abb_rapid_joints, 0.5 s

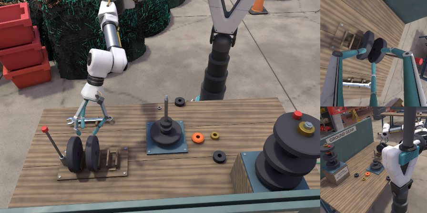R joints 84 56 -97 86 60 -59 115, 757 -454 199, 48 -15 -86, 20 -94 28, 54, tips 0 -34 200, 29 17 199, -29 17 199. Torso joints 392. Base. Camera 1242 9 971, -65 -20 -73, -28 96 -1
MoveAbsJ [84.2,56.1,-97.3,85.9,60.5,-58.5,114.9], vmax, fine, tool0;
g_MoveTo 54.3;
Set_thumb [0.0,-33.5,199.6];
Set_index [28.7,16.8,199.3];
Set_middle [-29.4,16.8,199.4];
Set_torso [392.1];
Set_base [0.0,0.0,0.0];

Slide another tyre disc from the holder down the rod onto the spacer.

MoveAbsJ [81.8,52.2,-99.2,80.2,59.6,-53.9,115.7], vmax, fine, tool0;
g_MoveTo 54.2;
Set_thumb [0.0,-33.7,199.7];
Set_index [29.0,16.8,199.4];
Set_middle [-29.0,16.5,199.5];
Set_base [-0.1,-0.1,0.0];
